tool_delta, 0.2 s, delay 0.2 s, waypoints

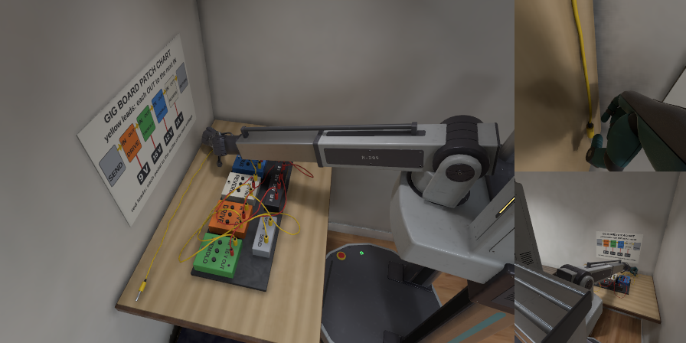R -194 870 1031, 30 59 75, -93 0 37, 9, tips 17 28 104, 18 67 105, 6 36 87, -8 32 78, -18 32 71. Base. Camera 902, -1 72 69, 100 1 0

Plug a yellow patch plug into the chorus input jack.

R502498513499500499501t500499499i500500500m500500500r500500499l500501500 B500500500
